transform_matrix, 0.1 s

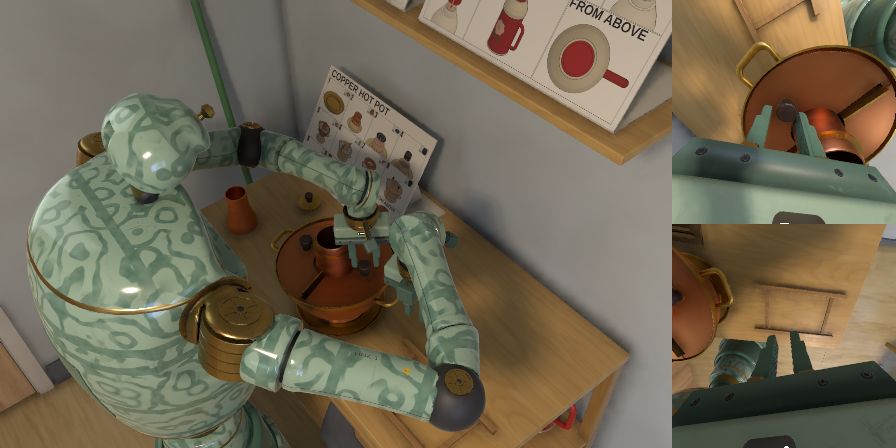R 404 -229 248, 1 0 -100, 34 -94 0, 19. L 432 -29 194, 1 -1 -100, -79 61 -2, 35. Base. Camera -120 -834 1309, 36 60 -72, 81 -58 -7
right matrix: 0.941 0.339 0.014 0.404 0.339 -0.941 0.004 -0.229 0.015 0.001 -1.000 0.248; gripper: 0.019
left matrix: -0.610 -0.793 0.013 0.432 -0.793 0.610 -0.014 -0.029 0.003 -0.018 -1.000 0.194; gripper: 0.035
base: 0.000 0.000 0.000

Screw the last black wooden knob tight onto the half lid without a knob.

right matrix: 0.941 0.339 0.015 0.403 0.339 -0.941 0.004 -0.229 0.015 0.001 -1.000 0.248
left matrix: -0.175 -0.985 0.005 0.430 -0.985 0.175 -0.014 -0.029 0.012 -0.008 -1.000 0.194
